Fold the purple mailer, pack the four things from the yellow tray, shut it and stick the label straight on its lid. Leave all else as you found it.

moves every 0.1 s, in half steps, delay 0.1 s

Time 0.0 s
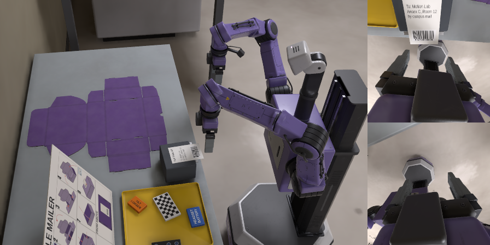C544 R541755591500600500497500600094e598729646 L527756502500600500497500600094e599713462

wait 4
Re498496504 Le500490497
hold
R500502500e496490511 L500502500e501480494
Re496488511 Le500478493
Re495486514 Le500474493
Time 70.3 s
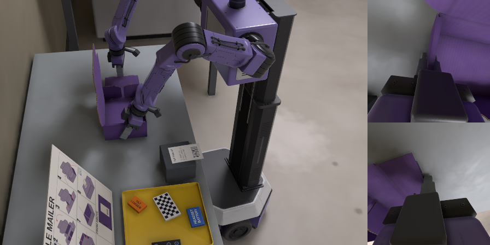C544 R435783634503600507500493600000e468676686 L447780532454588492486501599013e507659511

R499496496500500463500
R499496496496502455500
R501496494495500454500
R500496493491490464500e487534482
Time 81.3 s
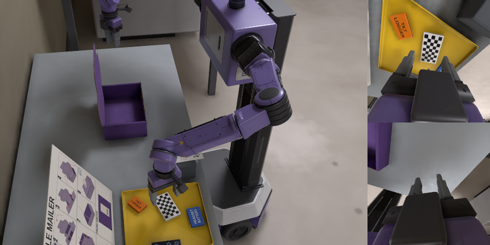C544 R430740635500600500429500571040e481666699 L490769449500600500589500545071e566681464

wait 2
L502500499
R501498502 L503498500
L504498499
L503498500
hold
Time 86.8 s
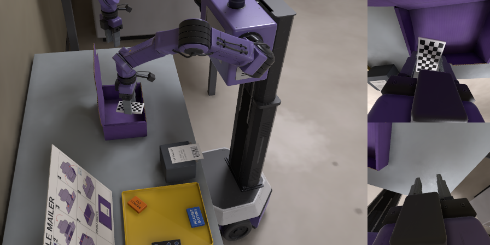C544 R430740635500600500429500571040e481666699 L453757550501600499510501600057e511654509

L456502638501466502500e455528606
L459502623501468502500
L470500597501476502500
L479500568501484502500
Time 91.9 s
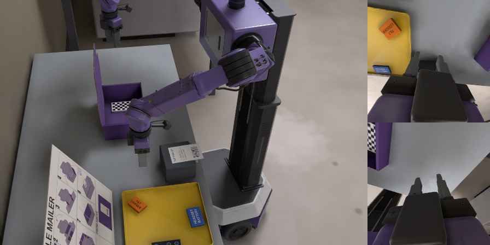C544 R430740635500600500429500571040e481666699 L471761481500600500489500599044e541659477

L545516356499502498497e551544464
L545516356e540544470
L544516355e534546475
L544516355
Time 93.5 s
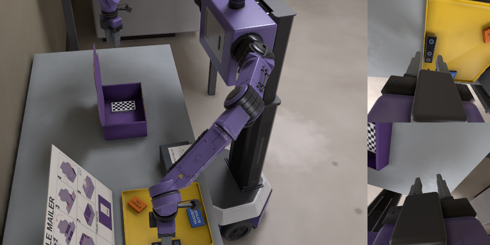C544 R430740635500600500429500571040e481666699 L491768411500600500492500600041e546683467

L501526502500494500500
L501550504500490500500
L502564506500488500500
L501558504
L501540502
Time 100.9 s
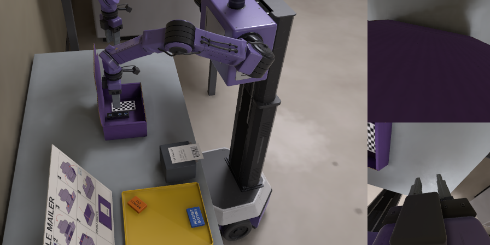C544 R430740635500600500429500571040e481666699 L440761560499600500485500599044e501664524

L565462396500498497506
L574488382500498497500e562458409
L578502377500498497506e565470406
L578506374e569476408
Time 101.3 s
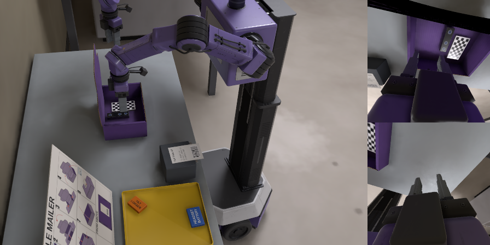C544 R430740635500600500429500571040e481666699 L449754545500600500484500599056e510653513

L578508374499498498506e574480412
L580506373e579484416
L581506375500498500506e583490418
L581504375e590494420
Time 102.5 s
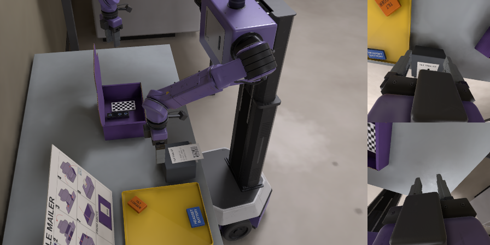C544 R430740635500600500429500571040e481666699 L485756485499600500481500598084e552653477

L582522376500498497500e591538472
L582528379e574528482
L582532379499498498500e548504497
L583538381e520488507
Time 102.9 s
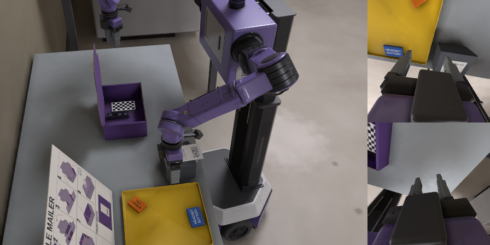C544 R430740635500600500429500571040e481666699 L497759466499600501480499598084e567658472

L583540381499496498500e503480510
L576540388e490486507
L567536400e485494504
L551530422e486500501
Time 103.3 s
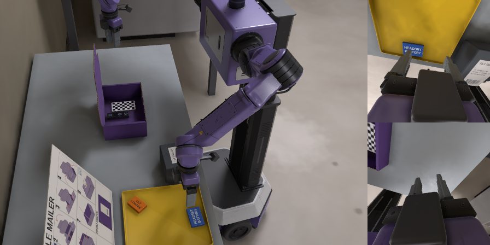C544 R430740635500600500429500571040e481666699 L509765449500600501478499598084e569656473

L536522445e489502498
L522512469497500500500
hold
hold
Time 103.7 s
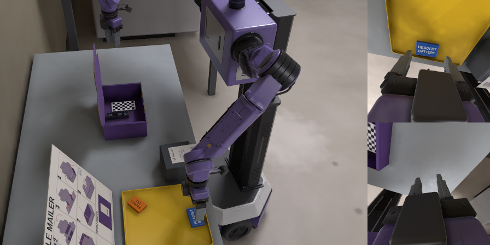C544 R430740635500600500429500571040e481666699 L515768440500600501478499598084e567657473

hold
hold
L500524497500498500500e485508496
L501546494e471518492
L501558494
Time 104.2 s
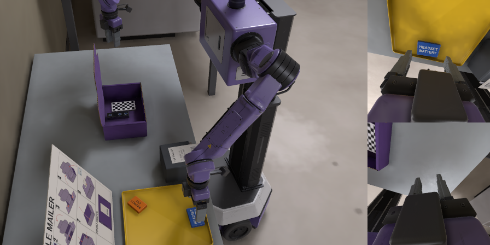C544 R430740635500600500429500571040e481666699 L515769439500600500478500598084e567657473

L499556496
L500550497
L500542500
L501528502
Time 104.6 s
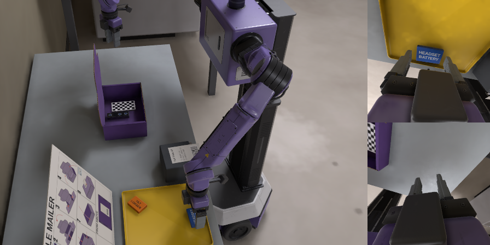C544 R430740635500600500429500571040e481666699 L515778439500600500477500597084e562661471

L500516500
hold
hold
hold
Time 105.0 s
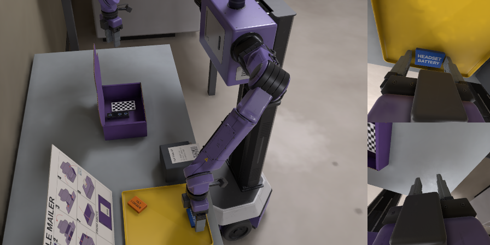C544 R430740635500600500429500571040e481666699 L515782439500600500477500597084e561663470

L500500500500500500479
hold
hold
hold
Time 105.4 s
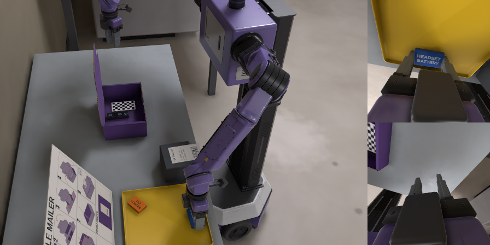C544 R430740635500600500429500571040e481666699 L515782439500600500477500597069e561664470

hold
L500500500500500500493
L500500500500500500504
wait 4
L501468502
L496438505
L482406523
L468396547e487418550
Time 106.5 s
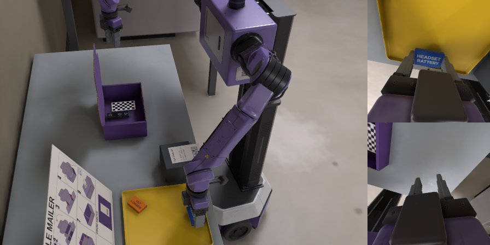C544 R430740635500600500429500571040e481666699 L515776439500600500477500597069e562661471

L447408577500502500500
L433428600
L425450616502504499500
L422464626
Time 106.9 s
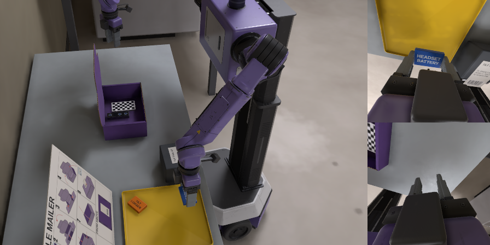C544 R430740635500600500429500571040e481666699 L507763450500600499478501598069e559649479

L425472631e443460550
L426476635e443464550
L431480639500504500500e444468555
L435484641
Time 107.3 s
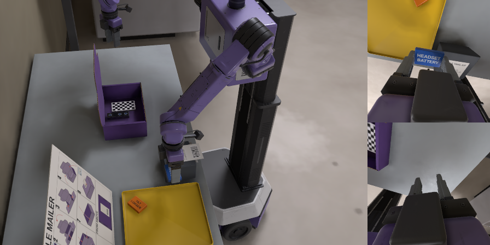C544 R430740635500600500429500571040e481666699 L495758470500600499479501598069e550641487

L439488643
L441490644503504500500
L441494644
L441498644
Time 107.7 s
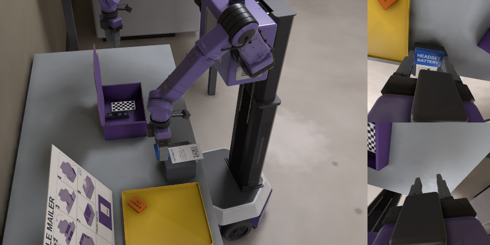C544 R430740635500600500429500571040e481666699 L485756492500600499481501598069e540637497

L441500644501502502500
L439502646e437502572
L438504644501504502500
L436504645
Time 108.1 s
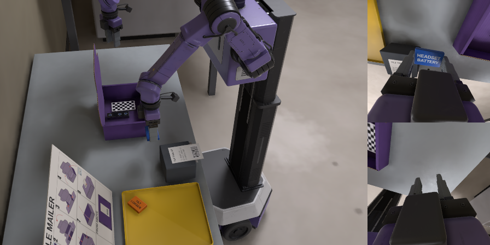C544 R430740635500600500429500571040e481666699 L476756514500600499482501598069e530636509

L437506642503504500500
L437506642
L439504633
L445504621501502502500
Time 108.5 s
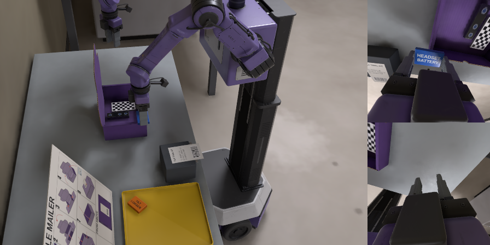C544 R430740635500600500429500571040e481666699 L466757536500600499484501599069e520638521

L458502594
L469502566501502502500
L483500538
L490500517
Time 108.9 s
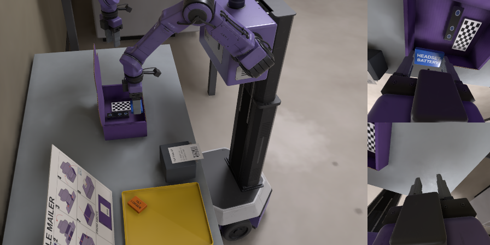C544 R430740635500600500429500571040e481666699 L460757551500600500485500599069e515641531

hold
hold
hold
L500544500
L502586499
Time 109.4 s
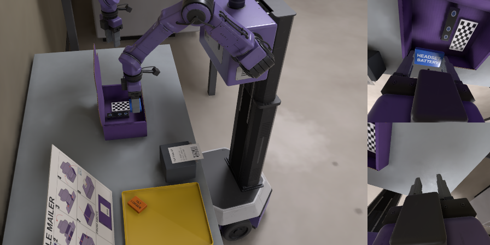C544 R430740635500600500429500571040e481666699 L459757552500600500485500599069e514642532

L502618499
L500620500
L500600500
L501574502
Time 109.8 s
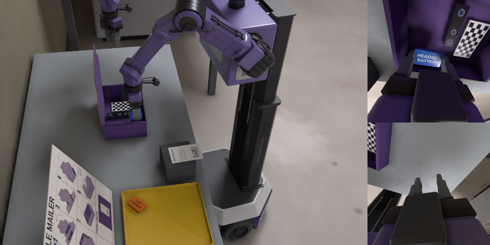C544 R430740635500600500429500571040e481666699 L459772552500600500485500599069e507650534

L503544500e481532502
L502522499500500500514
L500508500500500500507
hold
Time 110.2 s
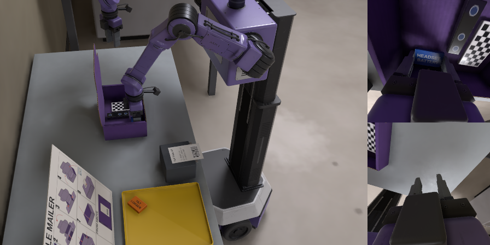C544 R430740635500600500429500571040e481666699 L459781552500600500485500599077e503657535

hold
hold
hold
L502472499
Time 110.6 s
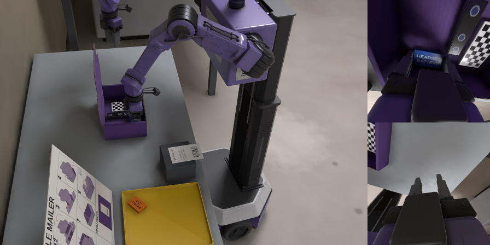C544 R430740635500600500429500571040e481666699 L459782552500600500485500599076e503657535

L502440499
L500402500
L501380494500502500496
L504380472500510500500
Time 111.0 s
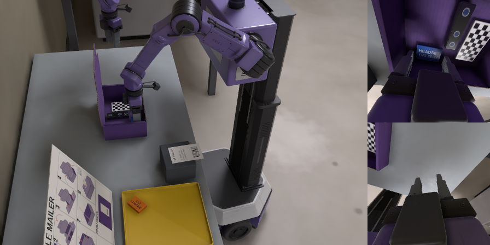C544 R430740635500600500429500571040e481666699 L459772552500600500485500599076e506652534

L506398441500520500496
L509434406500528497500
L512468376500534497496
L513494358500536497500e530504393
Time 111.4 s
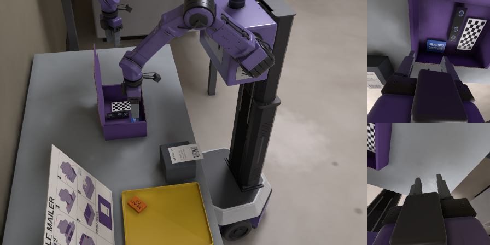C544 R430740636500600500429500571040e481666699 L460757543500600500495500600064e515642527

L514508352500536500496e530516390
L513512350500538500500
L513516350498538501496
L513516350498538501500
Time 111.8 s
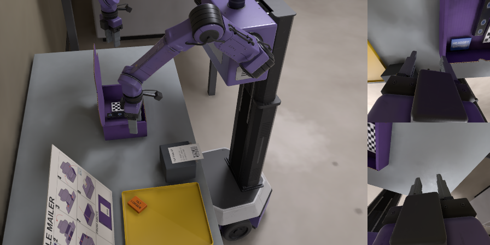C544 R430740635500600500429500571040e481666699 L461758520500600501515499599056e520643510

L515518349497538500496
L515520349499536498500
L515524349499538498500e538552414
L512524349500538500500e539558418
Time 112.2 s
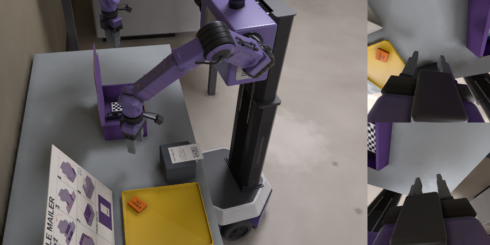C544 R430740635500600500429500571040e481666699 L463761496500600500535500594052e525649495

L512526349498538501500e538562424
L513526350498536501500
L513526353498536501500
L511524362498534501500
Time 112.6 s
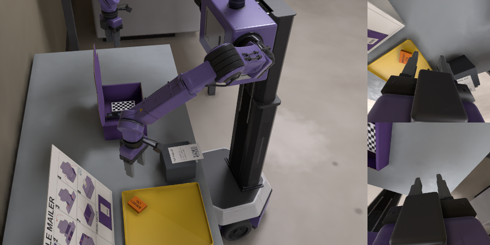C544 R430740635500600500429500571040e481666699 L465765473500600501554500584052e531658482

L509520376497530500500
L508516404497524500500
L507510432498518501500
L502504463
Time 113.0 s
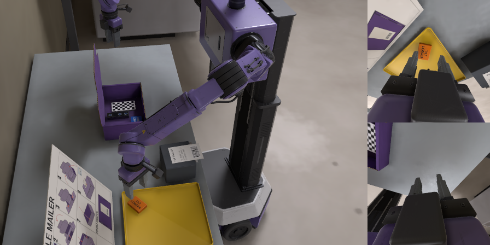C544 R430740635500600500429500571040e481666699 L466768454500600500567500575052e534667476

L501502482
hold
hold
hold
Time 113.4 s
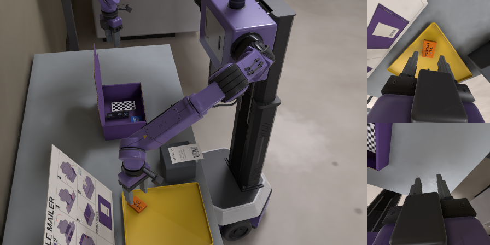C544 R430740635500600500429500571040e481666699 L467768451500600500569500572052e535670475

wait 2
L498524501
L500546503500498500500
L500558503
L498556501
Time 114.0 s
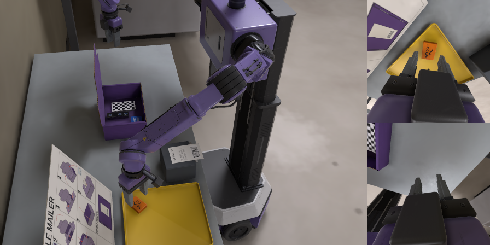C544 R430740635500600500429500571040e481666699 L467772451500600500569500573052e533671475

L500548500
L500542500
L500530500
hold
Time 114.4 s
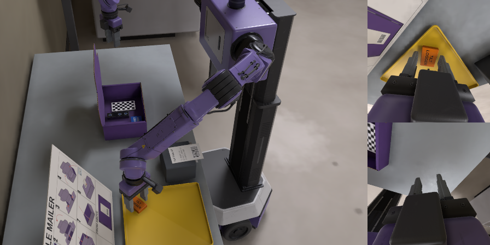C544 R430740635500600500429500571040e481666699 L466780451500600500568500573052e530675475

hold
hold
hold
L501500502500500500480
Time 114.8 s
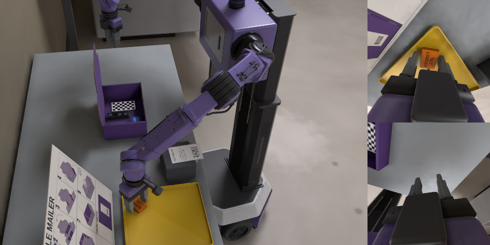C544 R430740635500600500429500571040e481666699 L466782451500600500568500573052e530677475

hold
hold
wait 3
L500470500e514488495
L498442504500496500500
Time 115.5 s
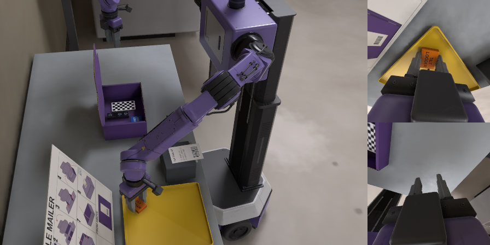C544 R430740635500600500429500571040e481666699 L466782451500600500568500573039e530677475

L494412525500488500500
L492404553500478500500
L486420588500470497500
L480446617500464497500
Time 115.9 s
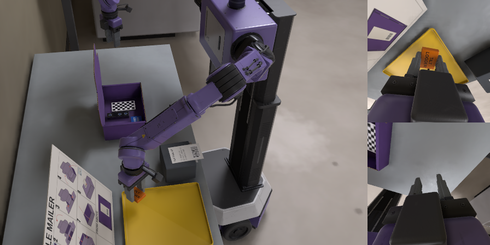C544 R430740635500600500429500571040e481666699 L465769455499600500563501578039e533670476

L476470635500464497500
L475482644502462499500e462446556
L476484645502464499500e460450563
L475480646502464499500e458454567
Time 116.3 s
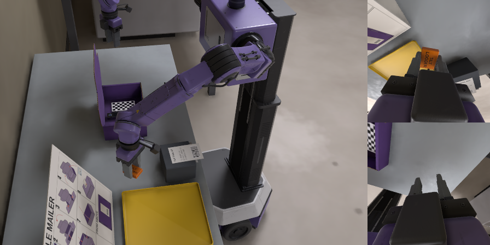C544 R430740635500600500429500571040e481666699 L461764476500600499547501588039e529659483

L475478646500464500500e458456574
L475476646500464500500
L475478646500464500500
L473478645500464500500
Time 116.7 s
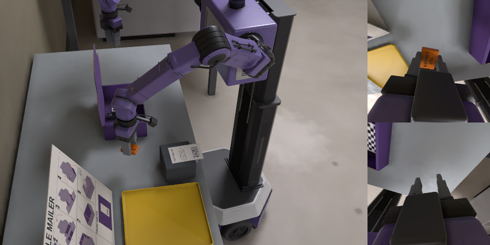C544 R430740635500600500429500571040e481666699 L457760499500600499528501596039e522652494

L473482645502464499500
L473486645502464499500
L473492645503464500500
L473494645501464502500
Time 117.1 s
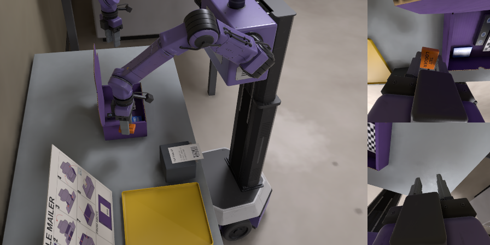C544 R430740635500600500429500571040e481666699 L453758521501600499509501600039e516647509

L475498636501466502500
L478500621500470500500e474506579
L483502595500476500500
L489502566500484500500
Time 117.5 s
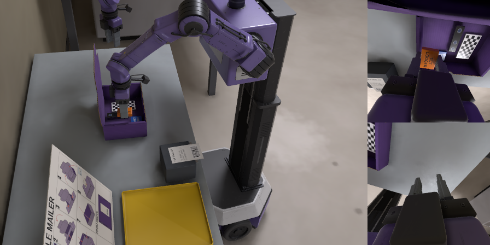C544 R430740635500600500429500571040e481666699 L449757542500600499491501600039e511647524

L493502538
hold
hold
hold
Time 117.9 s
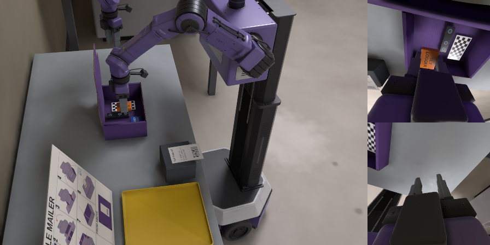C544 R430740635500600500429500571040e481666699 L448758549500600499486501599039e509648530

hold
L476526495
L454554492
L447580492
L454592492
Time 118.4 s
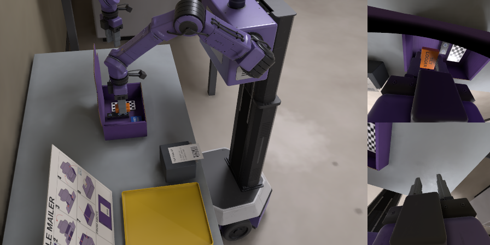C544 R430740635500600500429500571040e481666699 L446760548501600499485501599039e507651530

L471594494501500502500
L486588498
L496572501
L500554500
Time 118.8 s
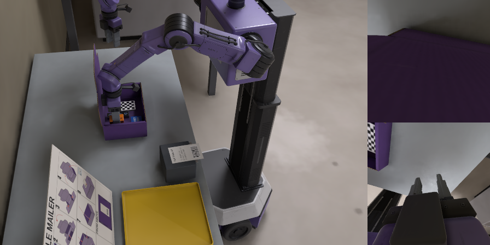C544 R430740635500600500429500571040e481666699 L440775547501600500485500599039e500664531

L500534500
L500516500500500500514
L500506500500500500507
L502502499
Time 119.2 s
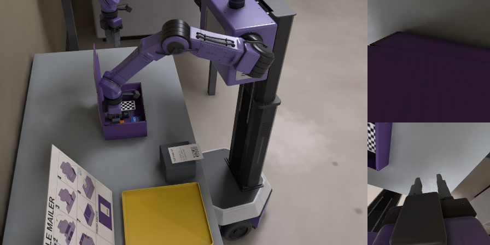C544 R430740635500600500429500571040e481666699 L440782548500600500485500599052e498668532

hold
hold
hold
R508492484496484501500 L500472500
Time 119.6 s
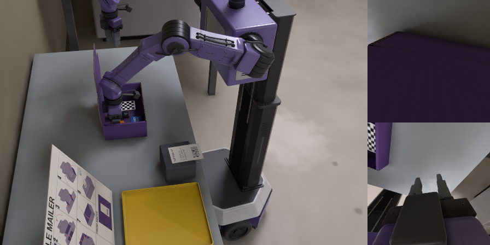C544 R430740635500600500429500571040e481666699 L440782547500600500485500599046e498669532

R519482468494470502500 L500442500
R526476455490458503500 L500406500
R530472447490454503500 L500384500501500502500
R530472447490452503500 L502388499504508505500e541428474
